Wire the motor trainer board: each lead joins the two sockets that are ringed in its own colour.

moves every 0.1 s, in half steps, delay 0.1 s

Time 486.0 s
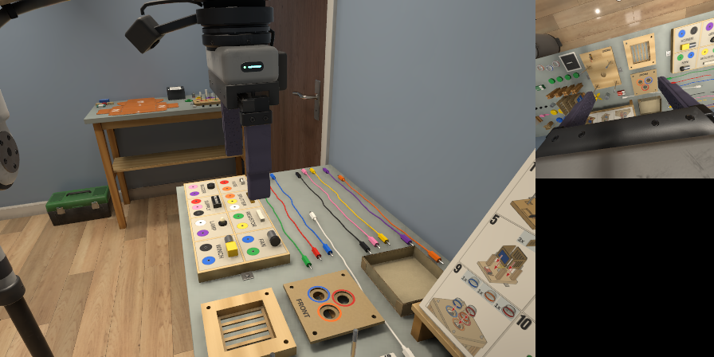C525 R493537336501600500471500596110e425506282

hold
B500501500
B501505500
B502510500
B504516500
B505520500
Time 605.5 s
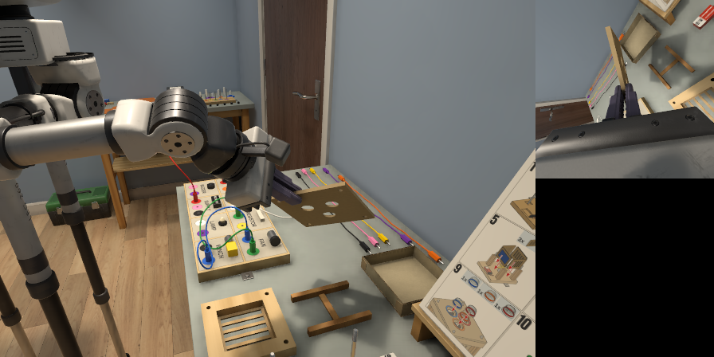C525 R511565371565566537483561422006e383535352

R503524488513534517500
R506518490513532515500
R503524488515532515500
R504528490515534517500
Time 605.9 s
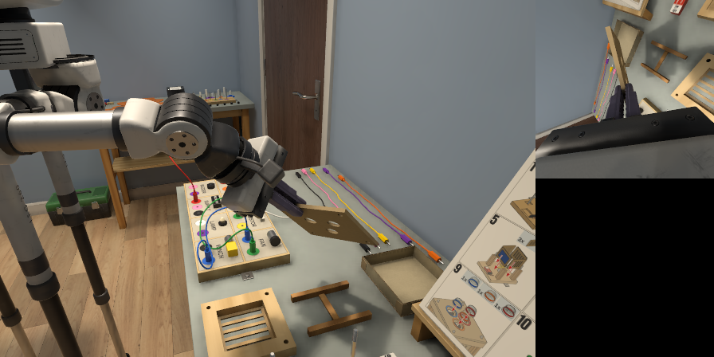C525 R512570368565570529459564436006e384528353

R504530490513534517500
R504530492513534517500
R504534492513532513500
R504540492516528499500
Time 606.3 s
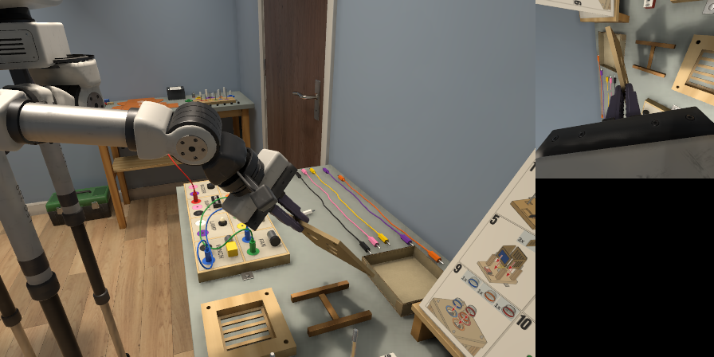C525 R513577367562575521438564455006e387521354

R506544494517524483500
R506548494517520473500
R506550496515518469500
R506554498515518467500
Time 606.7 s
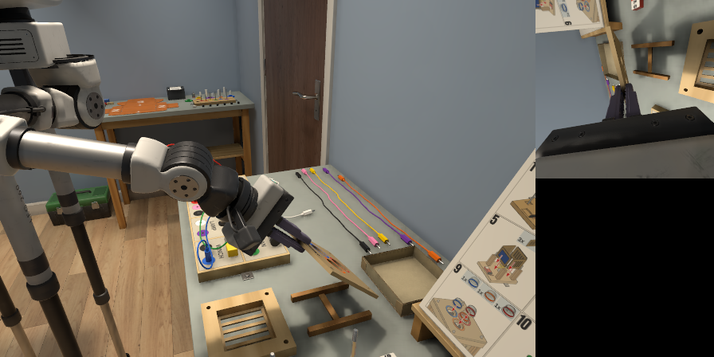C525 R514586365576562518443578473006e382529353

R506556500517516467500
R504552500515514473500e494534496
R502544500511512479500e508504498
R500532502505508488500
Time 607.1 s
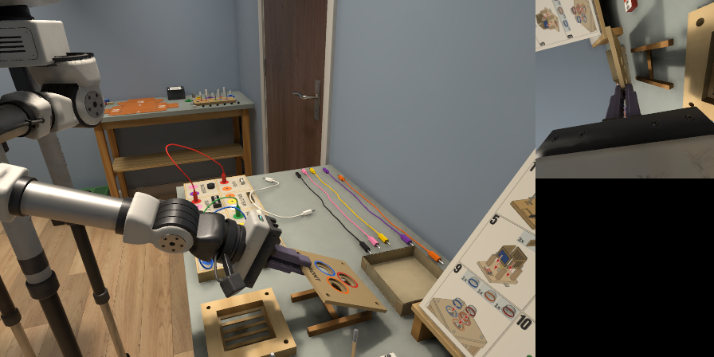C525 R515596365589544515458590486006e380536352

R498528500502504494500e508506498
R500512500e498518498
R498508498502500498500
R500500500e498506498
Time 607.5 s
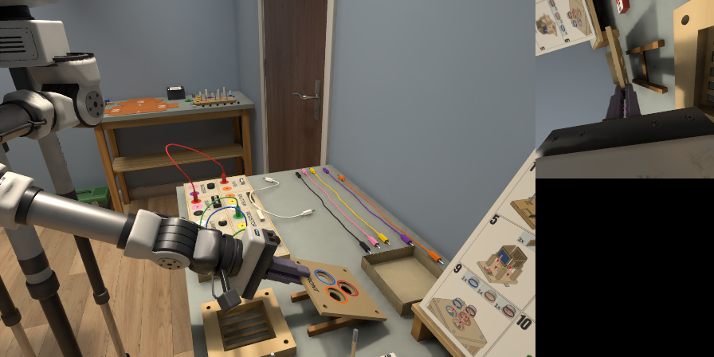C525 R514600364590541514460591488006e380538352

R500502500500500500500e506496500
hold
hold
hold
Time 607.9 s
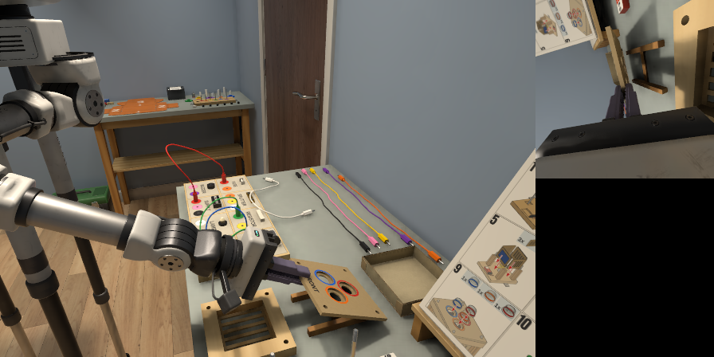C525 R514601364590541514460591488006e381537352

hold
hold
R500500502
hold
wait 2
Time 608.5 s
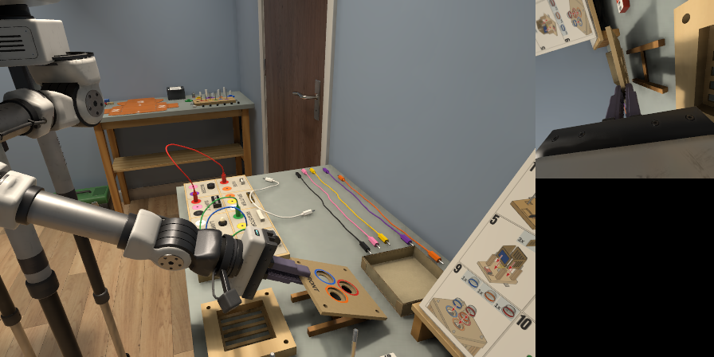C525 R514601365590541514460591488006e381536352

R502508504
R504516506
R506518506
R504512506
R502506504
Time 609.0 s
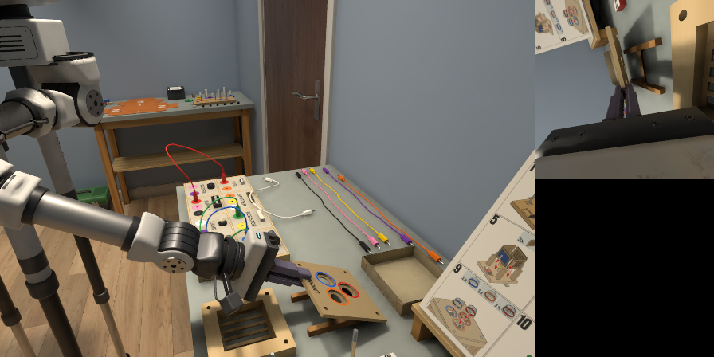C525 R515603366590541514460591488006e385535352

hold
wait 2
R500500500500500500528
hold
hold
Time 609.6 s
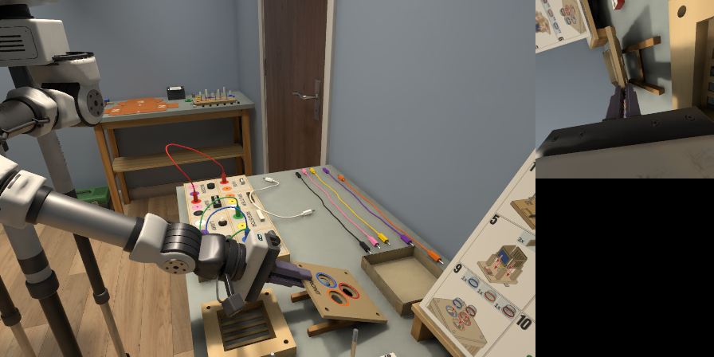C525 R515604366590541514460591488006e385535352

hold
hold
hold
Re488522499
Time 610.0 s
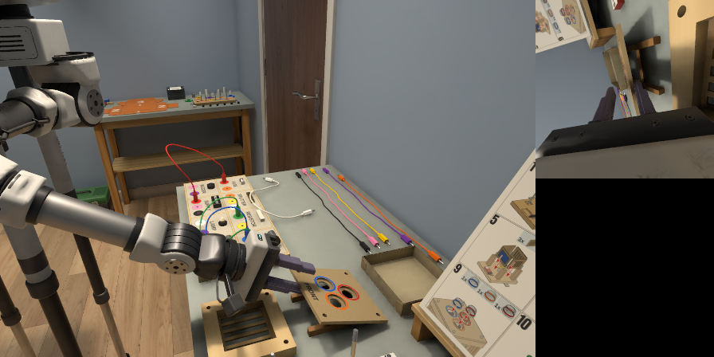C525 R515604366590541514460591488034e385535352

hold
R500500500e484530501
hold
hold
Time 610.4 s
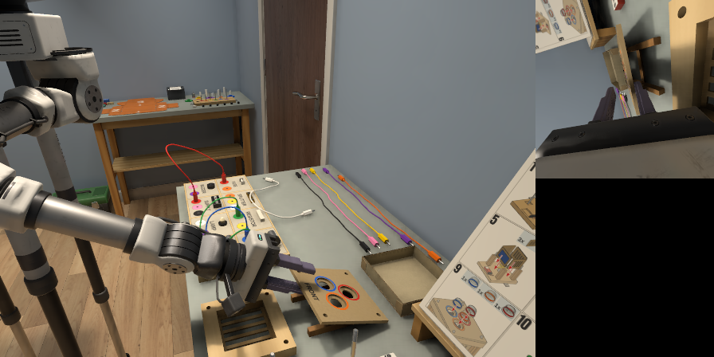C525 R515605366590541513460591489034e383540352

R500494500500498498500
hold
R500500500
hold
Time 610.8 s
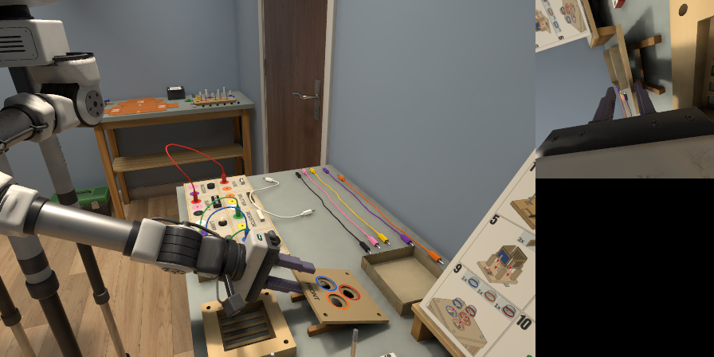C525 R515604366590541514461591488034e382542352

hold
R502498500
Re498506502
Re496508500
Re494508502
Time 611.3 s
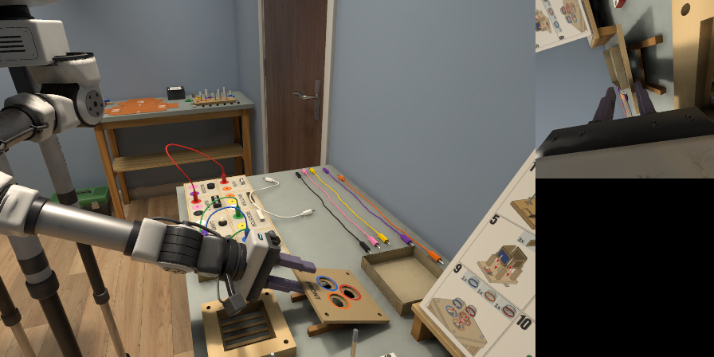C525 R516604366590541514461591488034e382542352

R500498500
R500498502500500498500
Re492516500
R500500500e498506500
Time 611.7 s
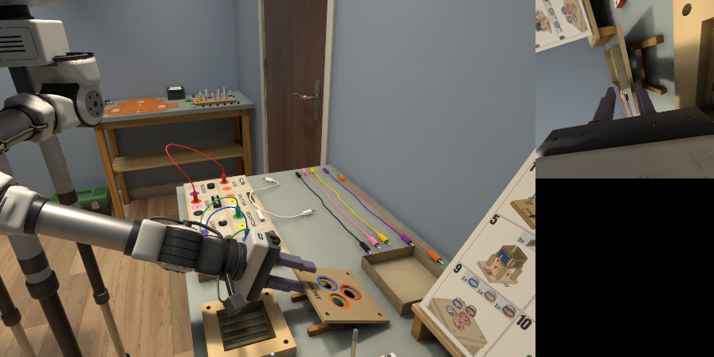C525 R516603366591540514462592488034e381543352

Re498500500
Re500500500
R500498498e492516500
R500502498500500502500e506492498
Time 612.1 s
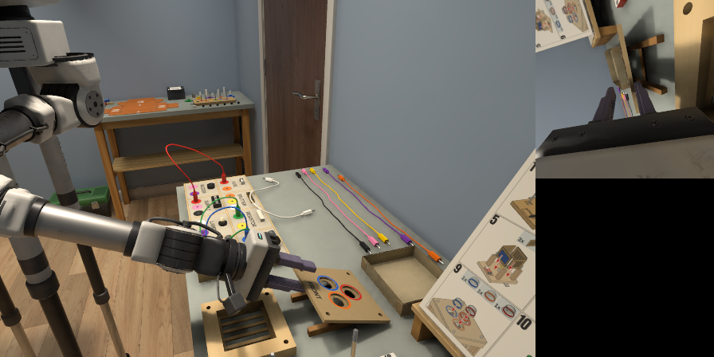C525 R516603366591540514462592488034e381543352

R500508498496500510500e526456499
R500514500493500518500e544424500
R498522500493500524500e538450502
R496526500493500526500e542448506
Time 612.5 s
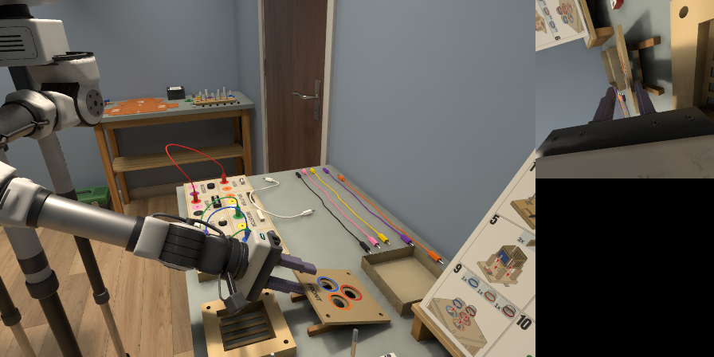C525 R516605366587547513454588486034e387534352

R494530502491500532500e559430511
R494532502490498539500e583398520
R494540504488498541500
R494536502490498537500
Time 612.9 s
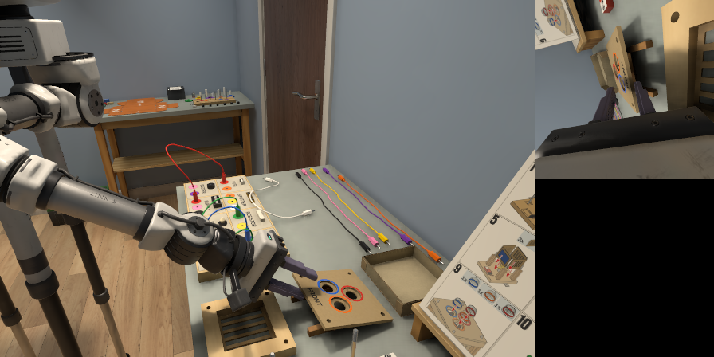C525 R515610366580560510443580483034e397523354

R498522500493500526500
R498510496497500514500
R494504498498500506500
R490500498
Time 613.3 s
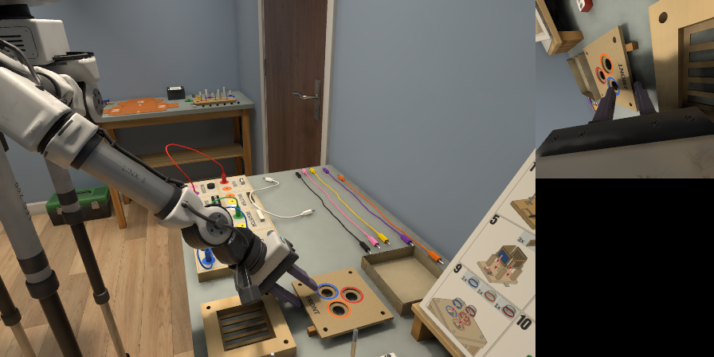C525 R515614366569572508430569479034e408511359

R488500497
R490496496
R490492498500500498500
R490486498502500492500
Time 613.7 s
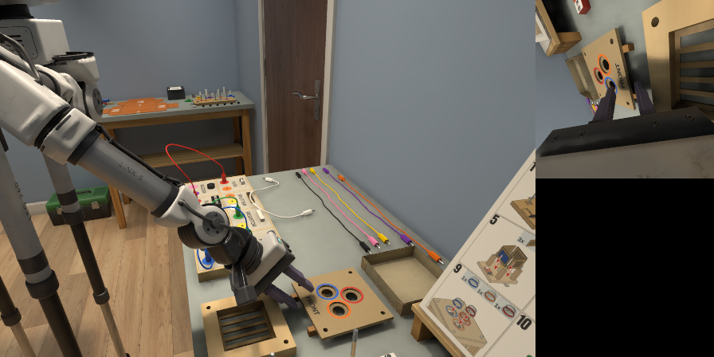C525 R512613365569572508430568479034e406510359

R490478498507500482500
R494466498509500476500
R496458498509500474500
R504452502507500480500
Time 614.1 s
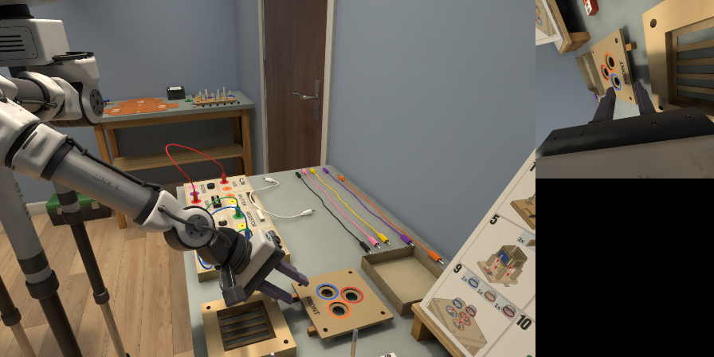C525 R511608365577563510439578482034e390521354

R518450505503500488500
R535446512
R551448522
R559446531
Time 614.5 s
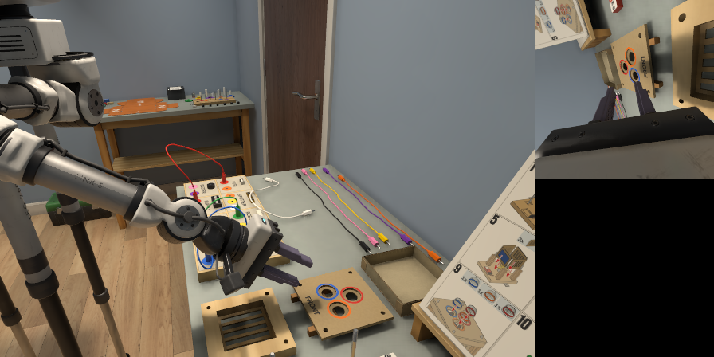C525 R515598367582556512446582483034e392517355

R558450539
R544458538
R523476523
hold
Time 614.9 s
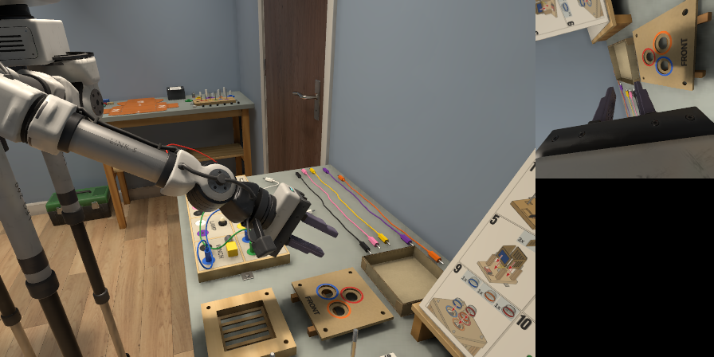C525 R526588374582556512446582484034e400512357

hold
R500500502
R509494512498496496500
R525480531496486490500
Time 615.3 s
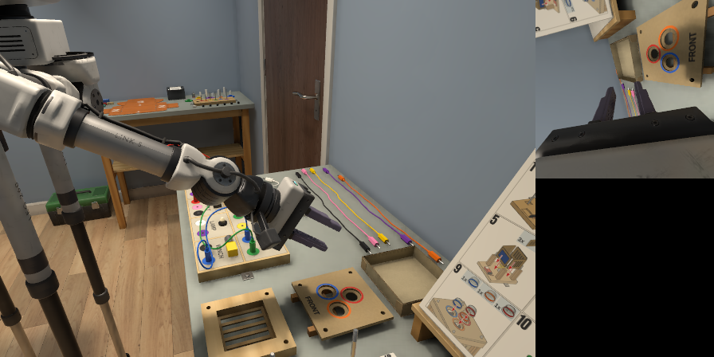C525 R527587375582556512446583483034e400513357

R545464558491472480500
R562450591487458473500
R568436621484448463500
R567422653482438455500
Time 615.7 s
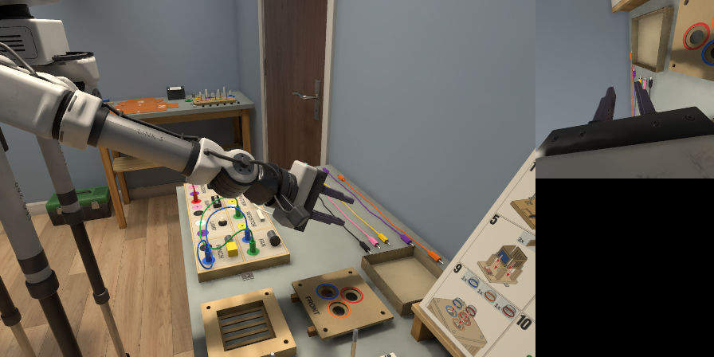C525 R538577393585542531470588463034e409515358

R554418678480428447500
R533418703475418441500e585542522
R506426716475412435500
R476436719475408433500
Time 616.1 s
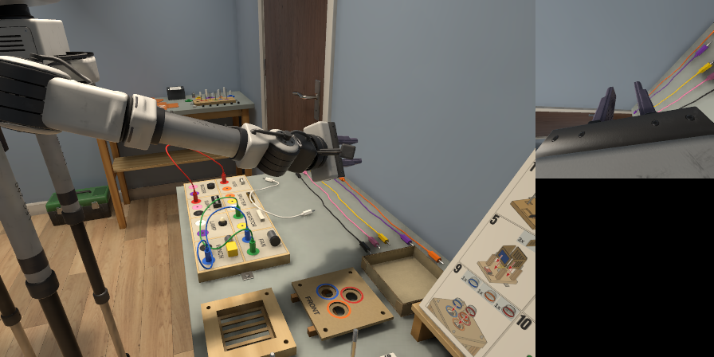C525 R546561433568519571532580449034e426523363

R448456711475406431500e600552551
R423480696475404431500e597552560
R406506672477404433500e595552570
R399528647477404437500e590552578
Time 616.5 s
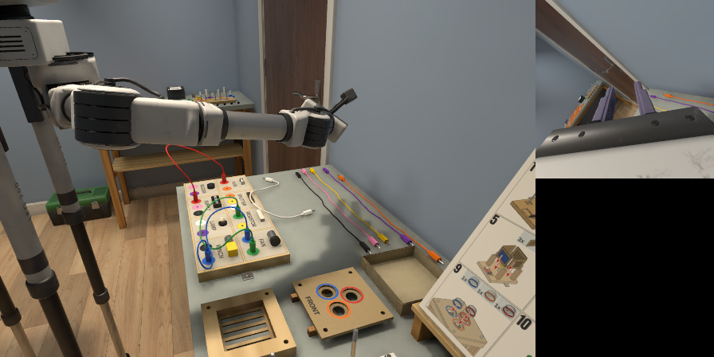C525 R532555474515514598589541481034e446533375

R399550619477408443500e584554584
R406566590478412447500
R417576566478418453500
R430576545478424461500
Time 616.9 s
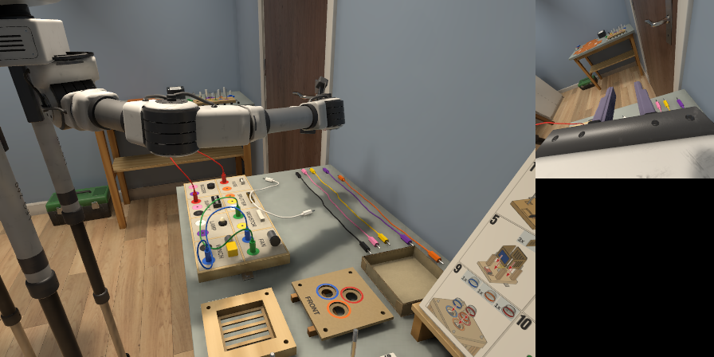C525 R513567495463534586593505537034e462540393

R441574529479432469500
R455568516481440475500
R466560508481448481500
R474550503483458485500
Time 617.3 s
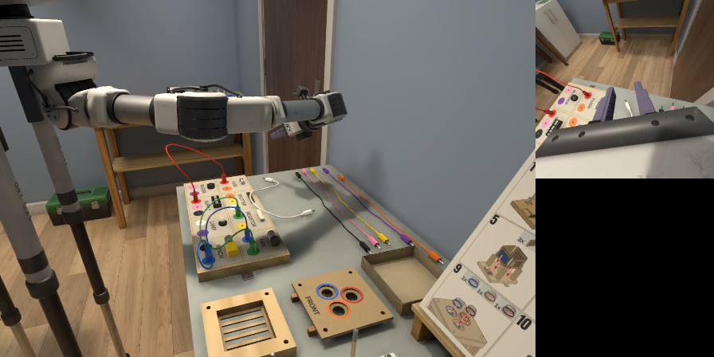C525 R503582500439554558568498574034e470539409

R482538501487468489500
R488526501492478494500
R494514500494486496500
Re496598506
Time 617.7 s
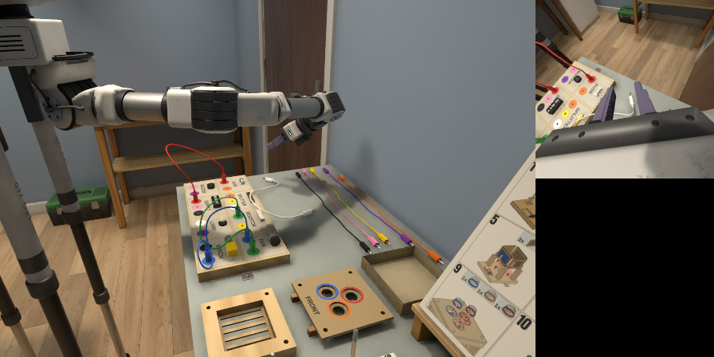C525 R500588500433561542553500585034e473539417

Re490620498
R504504496
hold
R498498500500500500489
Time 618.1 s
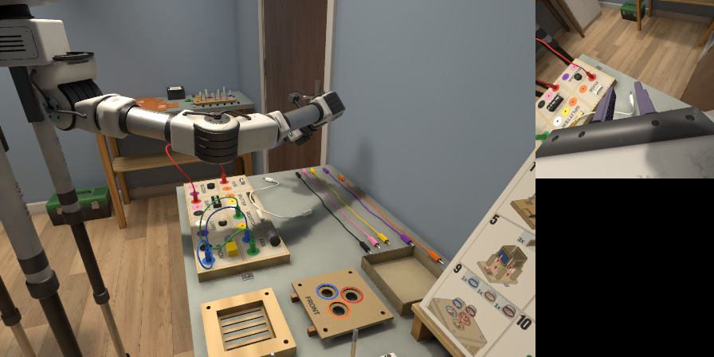C525 R500588500433562542553500585034e471554416

R500492500
R500490500
R500520500
R498562500
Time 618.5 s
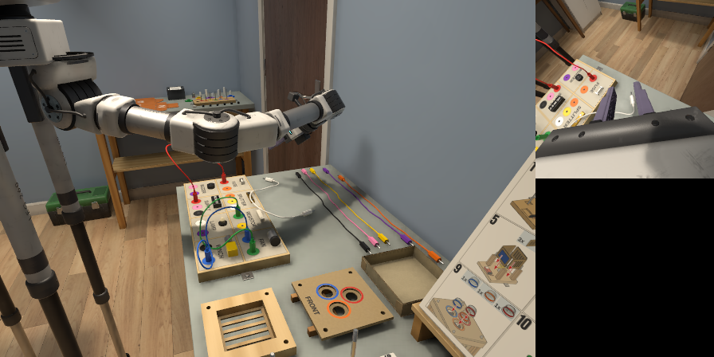C525 R500588500433562542553500585023e471554416

R498588502
R498590502
R498576500
R500562498
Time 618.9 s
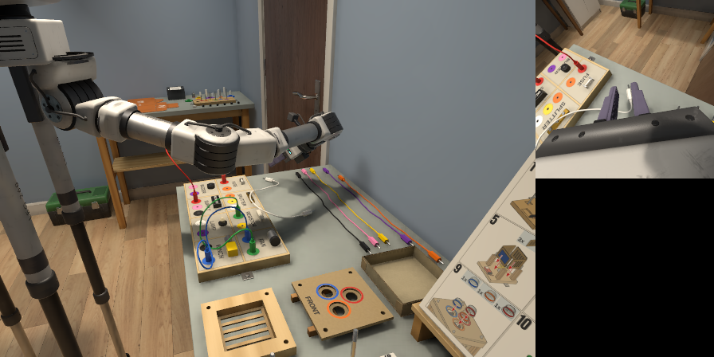C525 R500606500433562542553500585023e470563418

R500544500500500500500
R500530500
R500516500
R500508500
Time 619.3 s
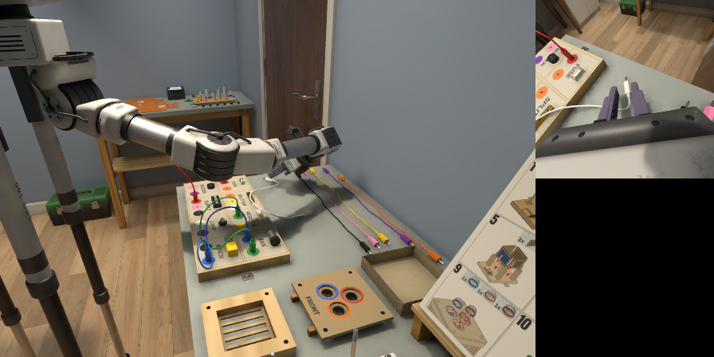C525 R500613500433561542553500585023e469566420

hold
hold
hold
R498500502
R496502504
